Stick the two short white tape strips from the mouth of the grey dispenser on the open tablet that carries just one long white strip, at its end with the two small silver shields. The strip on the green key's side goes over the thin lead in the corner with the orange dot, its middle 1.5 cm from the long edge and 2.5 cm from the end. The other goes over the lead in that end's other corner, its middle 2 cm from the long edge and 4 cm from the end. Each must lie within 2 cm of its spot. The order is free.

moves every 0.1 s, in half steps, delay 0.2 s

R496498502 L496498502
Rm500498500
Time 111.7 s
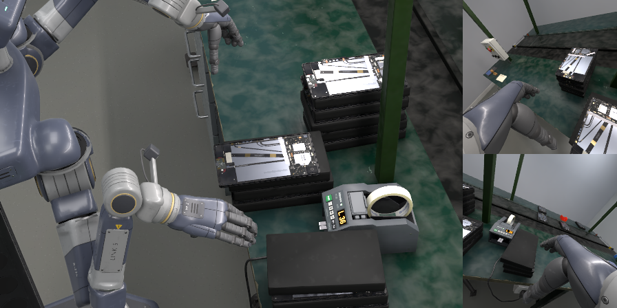C544 R475783487525595520596478485096t515488623i521606624m504606625r487607622l472604602e415811458 L480766602518597486453496412096t515512623i521394624m504394625r487393622l472396602e415731648

Ri498500500m500481499r500489501l500498501
Ri496500500m500456485r500458494l502476507
Ri495500500m502444462r502436467l506446496
Rm502458456r503448447l507438468
Ri498500500m502481468r502475456l504462454
Rr501496479l502488462
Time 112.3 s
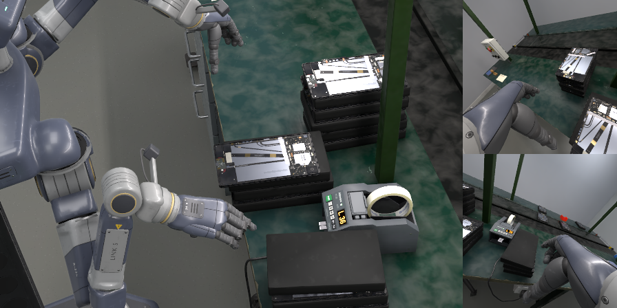C544 R475783487525595520596478485073t515488623i516605624m505548592r489543592l477551598e415811457 L480766603518597486453496412096t515512623i521394624m504394625r487393622l472396602e415731648

Rm500499494r500500495l500500484
Rt500501500i500499500m500500495r500501495l501500494
R503500507495496498500t500509501i499491501 L496500502
R510502518490490498500t500513501i500488501 L495500504
R516504532483484496500t500515501i500485501 L492498508
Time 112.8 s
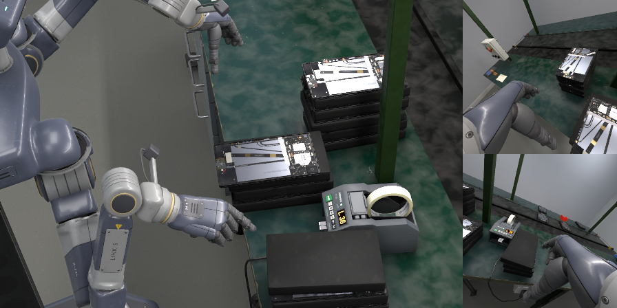C544 R475783488526595519596477486067t515490624i515602625m506543575r490540567l479539560e415811458 L480766602518597486453496412096t515512623i521394624m504394625r487393622l472396602e415731648

R522504541476480495500t500513500i500486500 L488498512
R528506549471476493500t500513500i500487500 L484498513
R533508556468472492500t500514500i500488500 L480496515e493510514
R534510559466468493500t500513500i500488500 L480496519
R535510561466468491500t500510500i500488500 L479496522
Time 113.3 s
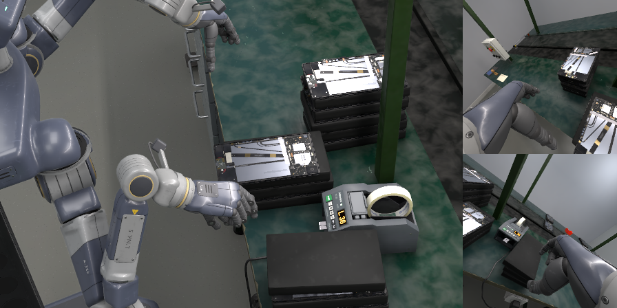C544 R483785499527596502595473513035t515512624i515580625m506543574r490540567l479539559e423808457 L477765605518597486453496412096t515512623i521394624m504394625r487393622l472396602e413732651

R535510561466468491500t500509500i500488500e542474502 L475496524
R535512561464468492500t500508500i500489500e544470501 L472496525
R534512559466468491500t500509500i500495500 L472496525
R533510556468468492500t500503500 L472496527e482512523
R529510553468470492500t501511497i502487496m500500499r500501498l500500499 L471496528e482518523
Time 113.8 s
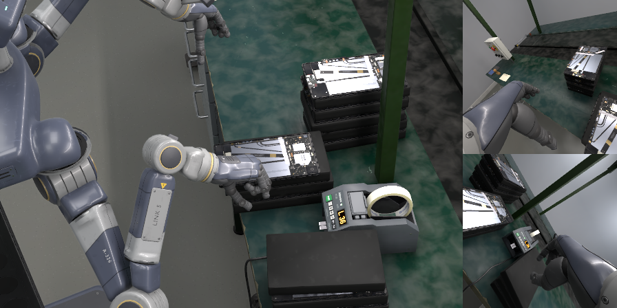C544 R494789515537590479583477550012t515527624i515564625m506543574r490540567l479539559e436801458 L471764612518597486453496412096t515512623i521394624m504394625r487393622l472396602e407733658

R528510549471474493500t500503500i500498500m500500501r500500499l500500501 L471496528
R525508544473476494500t501511497i501490497m500500499r500500499l500500499 L471496528e479514522
R522506541477478492500t502523491i503480491m500500497r500500497l500501498 L470494526e480518524
R519506535480480493500t500503499i500497499m500501500r500501500l500501500 L472494525
R518506532481482495500t501509497i501492497m500500499r500501499l500500499 L474496526e480516519
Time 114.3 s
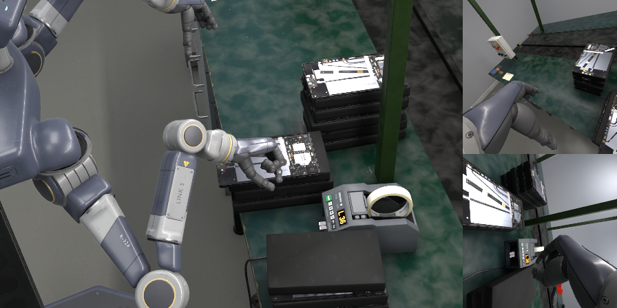C544 R503791527549580466567490574000t516540621i518552622m506543573r490540565l479539558e447793461 L464763620518597486453496412096t515512623i521394624m504394625r487393622l472396602e401737664

R514506527483484496500t499491503i497511503m500500502r500500502l500500502 L473496524e482520519
R512504523486488497500i498510503 L475496522
R510504518490490498500m500500502 L478496520
R506502515492492497500i498503501 L479496518
R502500510495494498500 L484498513
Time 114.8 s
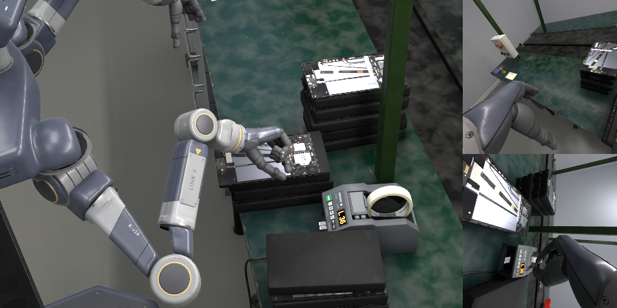C544 R508793534557573461556501583004t515533624i516561625m506543574r490540566l478539559e452789465 L458762626518597486453496412096t515512623i521394624m504394625r487393622l472396602e396741669

R500500504497496499500 L491498508
R501500502 L494498502
hold
hold
R497498499
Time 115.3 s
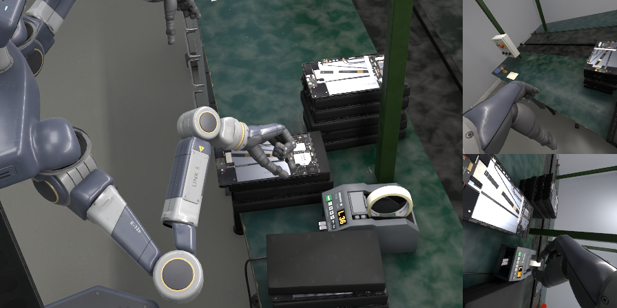C544 R509793536558571461553503585005t515532624i515561625m506543574r490540566l478540560e453788465 L456762628518597486453496412096t515512623i521394624m504394625r487393622l472396602e393742671

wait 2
R495498498 L496498500
hold
R496498500
hold
R498498501
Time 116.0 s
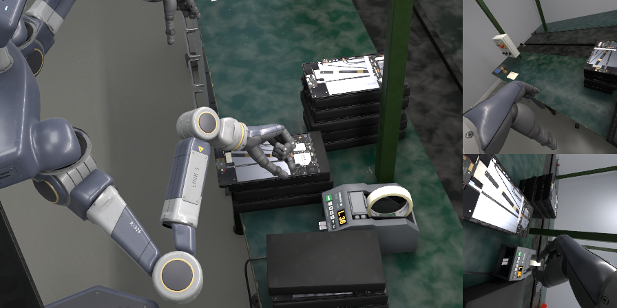C544 R509793535559571461553503585005t515532624i515561625m506543574r490540566l478540560e453789465 L455762628518597486453496412096t515512623i521394624m504394625r487393622l472396602e393741671

R498498501497498499500
R500502500491492499500
R502506499484486498500
R504510498474480496500
R504514498467474494500e503472488
R506516498463468494500e502464484
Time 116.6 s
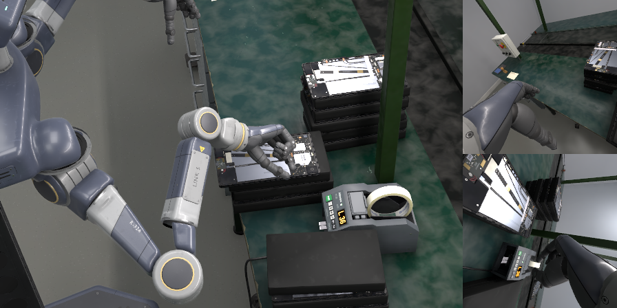C544 R510794535564565459544513589005t515532624i515561625m506543574r490540566l478540560e453786464 L455762628518597486453496412096t515512623i521394624m504394625r487393622l472396602e393741671

R507518497458464494500e501468487
R507518497456464493500e503470492
R507518495454464494500e505466491
R507518495454462494500e503460488
R508518494456462493500
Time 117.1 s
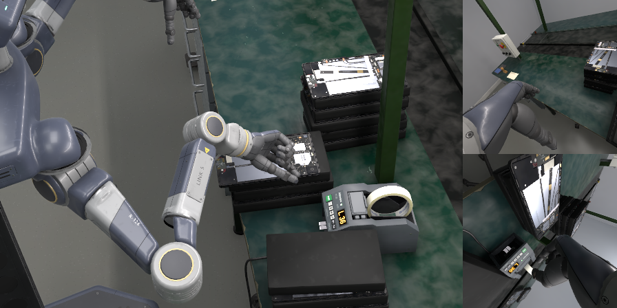C544 R513799535580544460516548586005t515532624i515561625m506543574r490540566l478540560e454777460 L455762628518597486453496412096t515512623i521394624m504394625r487393622l472396602e393741671

R508520494456462493500
R508520494454462494500
R508520494454464494500
R508522494456464495500
R508524492457464497500
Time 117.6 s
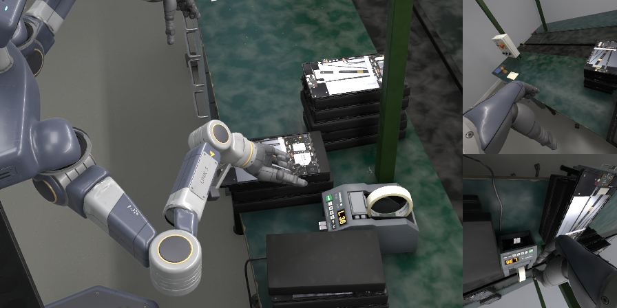C544 R517804534594524477493581558005t515532624i515561625m506543574r490540566l478540560e455766458 L455762628518597486453496412096t515512623i521394624m504394625r487393622l472396602e393741671

R507528491457464497500
R505530491460468498500
R503532492463472501500
R499540492467476505500
R496548491473482507500
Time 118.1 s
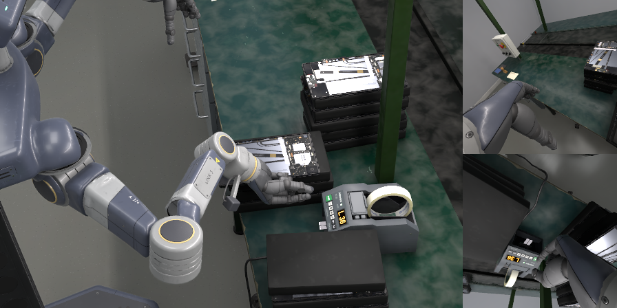C544 R519813532598519502481597514005t515532624i515561625m506543574r490540566l478540560e456758459 L455762628518597486453496412096t515512623i521394624m504394625r487393622l472396602e393741671

R492548492484490509500
R491546493491496510500
R491542493493500509500
R493534494495502509500
R494524496e509500511
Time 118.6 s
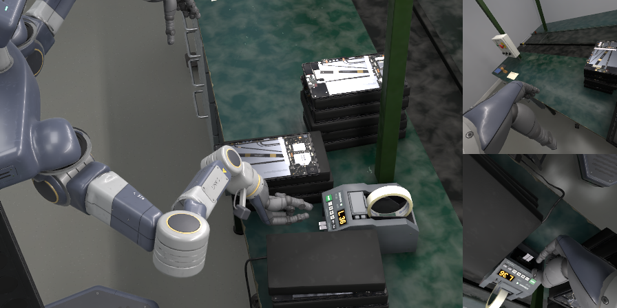C544 R518826530596527506473596500005t515532624i515561625m506543574r490540566l478540560e458760462 L455762628518597486453496412096t515512623i521394624m504394625r487393622l472396602e393741671

R495516498497500503500e506502508
R495508498e503502503
Re502502504 Le496498502
R498500501
hold
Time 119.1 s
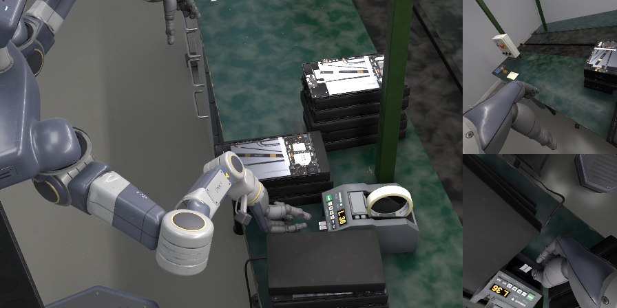C544 R517830530595530505470595498005t515532624i515561625m506543574r490540566l478540560e459760463 L455762628518597486453496412096t515512623i521394624m504394625r487393622l472396602e393741671

hold
hold
R504504500
R513510501
R520512502
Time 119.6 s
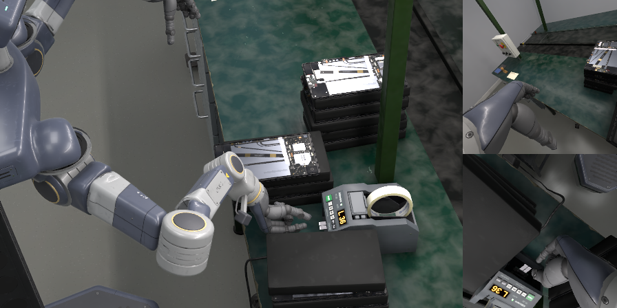C544 R518831530595530505470595498005t515532624i515561625m506543574r490540566l478540560e459761463 L455762628518597486453496412096t515512623i521394624m504394625r487393622l472396602e393741671

R523512503
R521508504
R519502503
R515498500
R513498499
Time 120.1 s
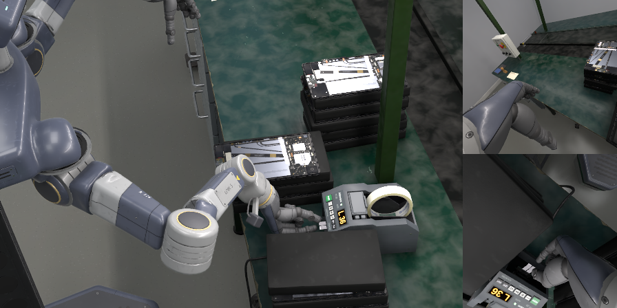C544 R524834531595530505470595498005t515532624i515561625m506543574r490540566l478540560e461763466 L455762628518597486453496412096t515512623i521394624m504394625r487393622l472396602e393741671

hold
hold
hold
Rt500504500i501495500
hold
Rt500504500i501495500
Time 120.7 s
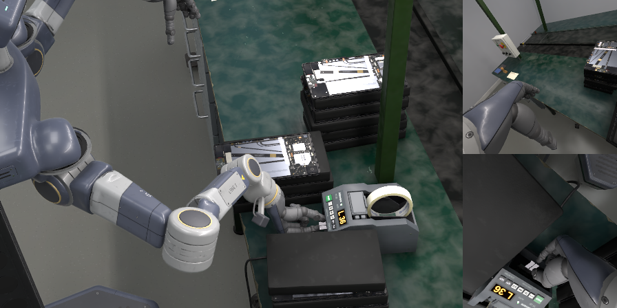C544 R526834530595530505470595498004t515533624i515561626m506543574r490540566l478540560e461763466 L455762628518597486453496412096t515512623i521394624m504394625r487393622l472396602e393741671

Rt500504500i501495500
Rt499504500i500495500
Ri500495500
Rt500502500
Rt501503499i501495498m500500499
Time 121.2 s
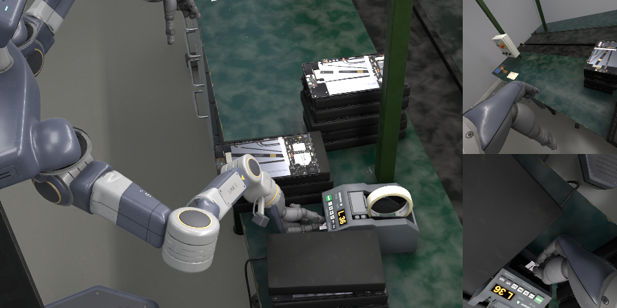C544 R526834530595530505470595498000t515538624i516554626m506543574r490540566l478540560e461763466 L455762628518597486453496412096t515512623i521394624m504394625r487393622l472396602e393741671

Rt501508497i502492497m500500497r500500498l501500498
Rt501513495i502491496r500500497
Ri501494497m500500497l501500497
Rm500500497r500500497
Rt501511496m500500497r500500497l501500498
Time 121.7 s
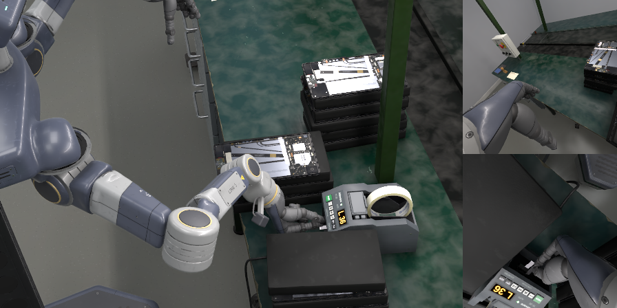C544 R526834530595530505470595498000t515538624i518548625m506544571r490540563l479540557e461763466 L455762628518597486453496412096t515512623i521394624m504394625r487393622l472396602e393741671

Rm500500497l500500498
R496498500t502512496m500500497r500500497l500500498
R494496501
R488494498m500500497r500501497l500501498
R480494498
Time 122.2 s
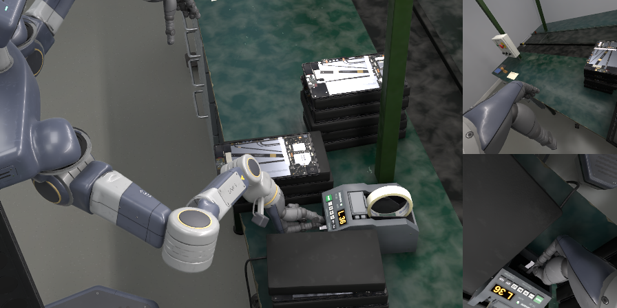C544 R525833530595530505470595498000t515538624i517548624m506544567r490540559l479540554e461762466 L455762628518597486453496412096t515512623i521394624m504394625r487393622l472396602e393741671

R470492500i501496498m500500497r500501498l500501498
R462490499
R467492499
R482496499t502513496i500496498m500501499r499501499l500501499
hold
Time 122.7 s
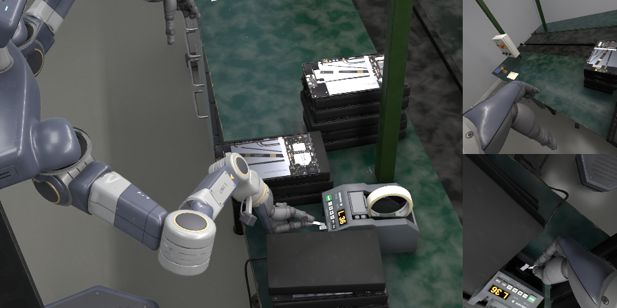C544 R518832530595530505470595498000t515538624i518548625m506544563r490541557l478541552e460762464 L455762628518597486453496412096t515512623i521394624m504394625r487393622l472396602e393741671

hold
Rt503512496i501496498r500501499
hold
R500490500502500499500t501506498i500498499
R502474504505500496500t499500500i499500500r500499500
R505454507507500491500t500499500i500502501
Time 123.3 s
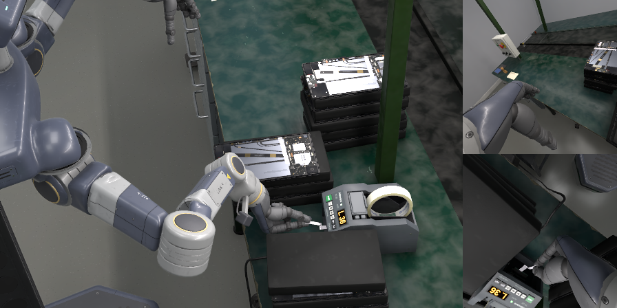C544 R518831530595530505470595499000t515538624i517548625m506545563r490543556l478542551e459761463 L455762628518597486453496412096t515512623i521394624m504394625r487393622l472396602e393741671

R508436509509500485500t500498500i499503501
R509428520518504486500t500497500i499504501
R508426538535514490500t500495500i498509501m500499503r500499502l500499501
R507434551549522492500t500498500i499510500m500499506r500499506l500500503
R505450557553524497500t501502500i499511499l500499503
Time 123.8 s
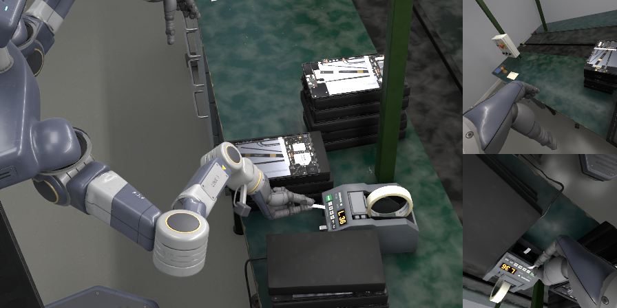C544 R520816534598520506480597512000t515534625i517551625m506545563r490541556l478542551e457759461 L455762628518597486453496412096t515512623i521394624m504394625r487393622l472396602e393741671

R503462558555524501500t500504500i499508498m500500506l501497504
R500468556555526502500i499507499m500500502r500500502l501498505e511548521
R498472555556526504500t500501500m500500502r500500502l500500503
R497474554554526505500i500501500m500500502r500500502l500501503
R496478552553526506500i500499500m500499503r500500502l500500502
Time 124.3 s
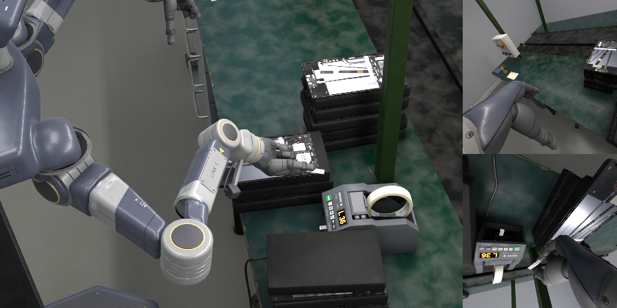C544 R522804549598520491490578562002t515536625i515563625m506544570r490540562l479539557e460772466 L455762628518597486453496412096t515512623i521394624m504394625r487393622l472396602e393741671

R495480550553528506500i500497501m500500502r500500502l501500501
R494482546551532508500i500496501m500500502r500500502l501499501
R491486541550534509500i500495500
R491488539550534509500i500496500
R489488535548536510500i500497500
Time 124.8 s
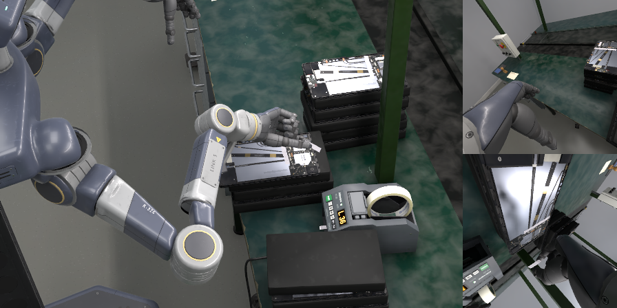C544 R521799563591535477509537593001t515536624i515561626m506543574r490540566l479539560e462788479 L455762628518597486453496412096t515512623i521394624m504394625r487393622l472396602e393741671

R487490532547538513500i500498500e505532557
R486494528545538513500
R485496526543538514500
R485498522544540516500
R484498518542540517500
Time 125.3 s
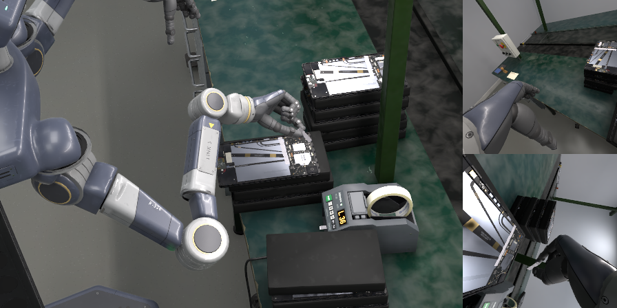C544 R517798571575557468541497591000t515536625i516557625m506543574r490540566l479539560e463798495 L455762628518597486453496412096t515512623i521394624m504394625r487393622l472396602e393741671

R483500516540540518500
R484502513541540519500e499508548
R484504513539540520500
R483504512536538519500
R484504509535536516500
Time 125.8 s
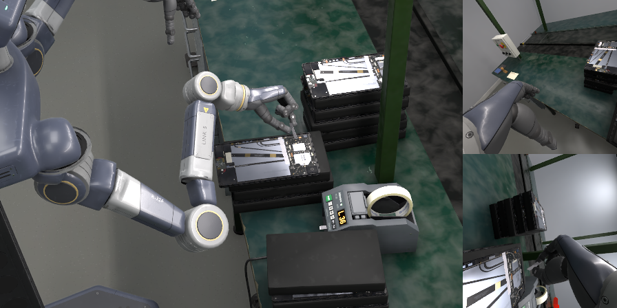C544 R513799577550582472575475562000t515536625i516557625m506543574r490540566l479539560e462802509 L455762629518597486453496412096t515512623i521394624m504394625r487393622l472396602e393741671

R486502508532532514500
R485502506528530514500
R487502506525526513500i500501500
R489502505523522512500
R491502504520520511500
